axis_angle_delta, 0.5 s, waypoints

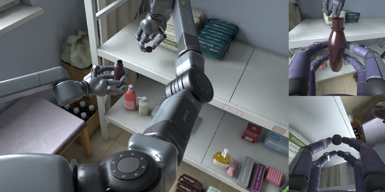R 819 -482 633, 27 7 -96, -27 96 0, 24, tips 22 -21 176, 22 22 176, -22 8 172, -22 -8 172. L 697 -326 563, 48 -84 -26, -87 -50 1, 41, tips 22 30 175, 22 -30 175, -22 -31 175, -22 30 175. Camera -98 -192 1299, 65 -21 -73, -25 -97 5

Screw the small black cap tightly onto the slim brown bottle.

right position: -3.6 4.9 3.9; rotation: 0.00 0.01 1.00 47.5; gripper: 0.8; thumb: 0.0 1.7 -0.7; index: 0.0 -2.5 -1.0; middle: 0.0 -1.0 -0.5; ring: 0.0 1.0 -0.5
left position: -0.1 0.1 0.0; gripper: 2.7; thumb: 0.0 -2.0 -0.7; index: 0.0 2.9 -1.1; middle: 0.0 3.1 -1.1; ring: 0.0 -3.2 -1.2
